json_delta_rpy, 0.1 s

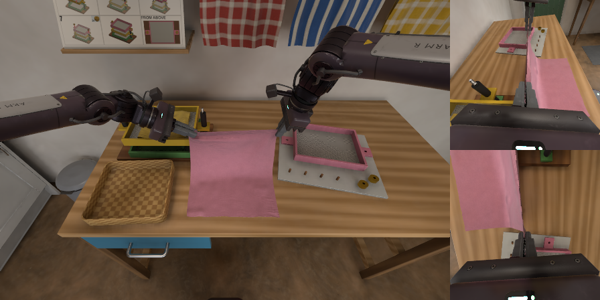R 601 -172 176, 18 20 -96, 98 0 18, 2. L 598 102 175, 11 -83 -55, -98 -1 -19, 2. Base. Head 0 47. Camera 137 0 594, 68 0 -73, 0 -100 0

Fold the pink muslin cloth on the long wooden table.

{"right": {"position": {"x": -9.1, "y": -0.4, "z": -4.0}, "rotation": {"roll": -0.4, "pitch": -0.7, "yaw": 0.0}, "grip": 0.00}, "left": {"position": {"x": -8.9, "y": 0.5, "z": -4.2}, "rotation": {"roll": 1.2, "pitch": -0.7, "yaw": 0.2}, "grip": 0.00}}
